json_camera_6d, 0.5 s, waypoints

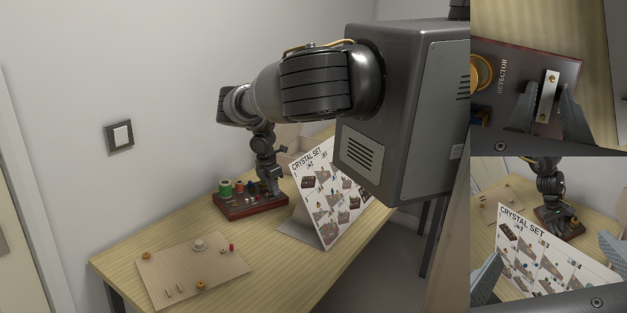R 412 -181 1099, -82 51 24, -8 -53 84, 110. L 140 123 1275, 22 84 49, 43 37 -82, 26. Base. Camera 709, -3 -91 -42
{"right": {"position": [0.412, -0.181, 1.099], "rotation": [-0.561, -0.672, -0.483, -0.084, -0.535, 0.841], "gripper": 0.110}, "left": {"position": [0.140, 0.123, 1.275], "rotation": [0.874, -0.396, 0.281, 0.431, 0.367, -0.825], "gripper": 0.026}, "base": [0.000, 0.000, 0.000]}

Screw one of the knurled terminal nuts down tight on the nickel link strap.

{"right": {"position": [0.412, -0.181, 1.099], "rotation": [-0.561, -0.672, -0.483, -0.084, -0.535, 0.841], "gripper": 0.110}, "left": {"position": [0.132, 0.093, 1.256], "rotation": [0.832, -0.435, 0.346, 0.508, 0.343, -0.790], "gripper": 0.026}, "base": [0.000, 0.000, 0.000]}
